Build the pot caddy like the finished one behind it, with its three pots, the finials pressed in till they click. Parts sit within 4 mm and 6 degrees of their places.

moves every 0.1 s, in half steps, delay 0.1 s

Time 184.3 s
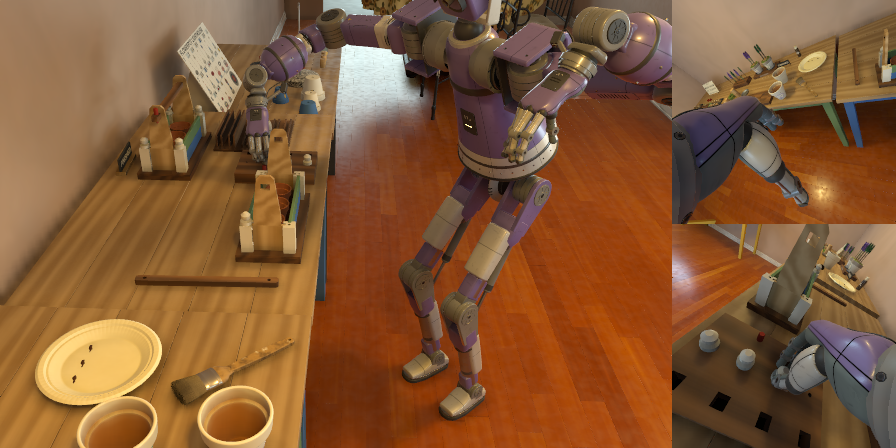C532 R452696672514599500496501400012t518537625i522564625m504565624r487574622e501620731 L589613509500600500583500555096t515512623i521394624m504394625r487393622e671596550

hold
R500498500
R499488498
R499476498
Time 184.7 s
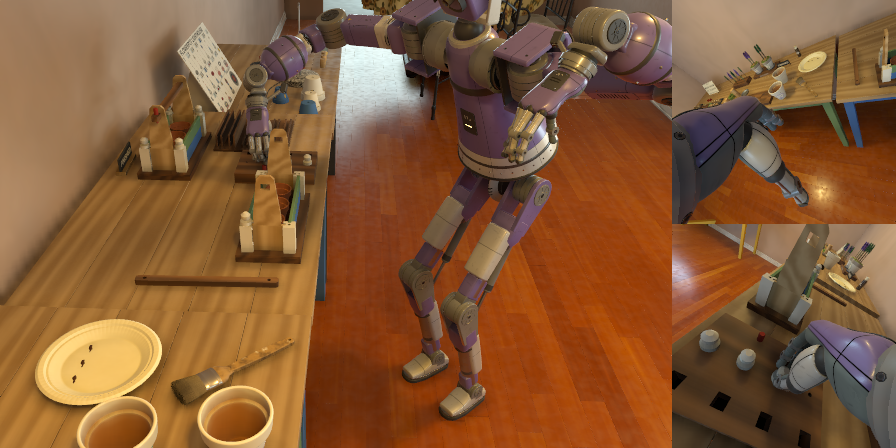C532 R452696672514599500496501400013t515537625i522564625m504566624r487574622e501620731 L589613509500600500583500555096t515512623i521394624m504394625r487393622e671596550

R501470497
R502474499
R501486502
hold
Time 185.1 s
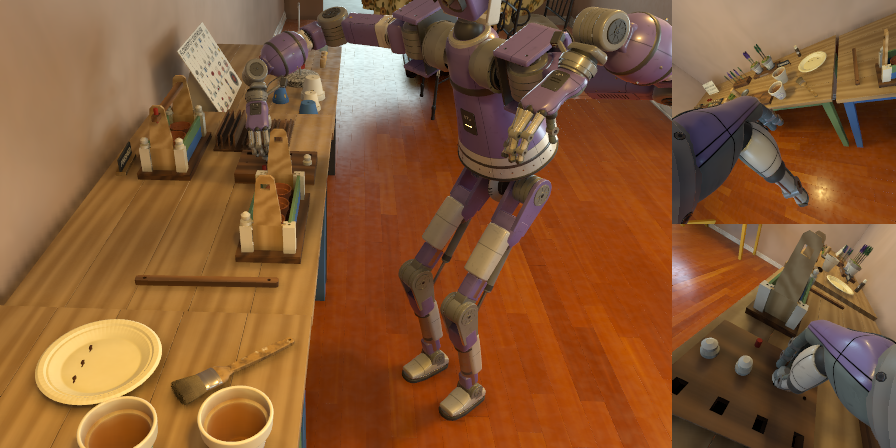C532 R453691672514599500496501400013t514538625i522564626m503567625r487574622e502619732 L589613509500600500583500555096t515512623i521394624m504394625r487393622e671596550

R500498500
hold
R499498498
R497490486500502500500
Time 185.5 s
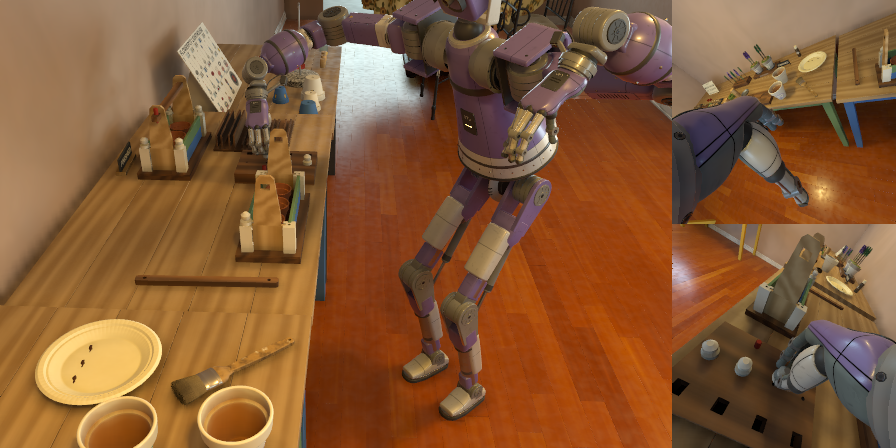C532 R452690672514599500496501400013t514538625i522564626m503567625r487574622e502618733 L589613509500600500583500555096t515512623i521394624m504394625r487393622e671596550

R496478468498506501500
R494466441498510501500
R493462423498514501500
R494462404498516501500
